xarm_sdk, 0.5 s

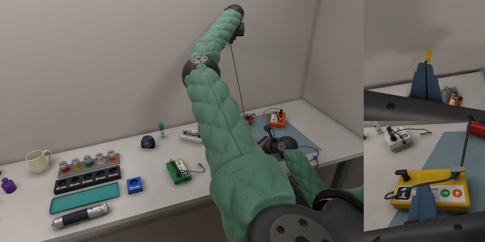R 813 -105 44, 78 44 -44, 49 -87 1, 0. L 1148 -159 467, 64 -24 -73, -34 -94 1, 0. Camera -66 406 845, 82 -18 -54, -26 -96 -8
right.set_servo_cartesian([812.9, -105.4, 44.0, 179.2, -64.1, 30.2])
right.set_gripper_position(0)
left.set_servo_cartesian([1148.5, -158.7, 467.3, 179.0, -43.4, -19.0])
left.set_gripper_position(1)

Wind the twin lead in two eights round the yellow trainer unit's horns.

right.set_servo_cartesian([813.3, -104.8, 34.9, 179.7, -62.7, 29.8])
right.set_gripper_position(3)
left.set_servo_cartesian([1153.6, -127.2, 505.4, 178.9, -43.5, -19.0])
left.set_gripper_position(0)
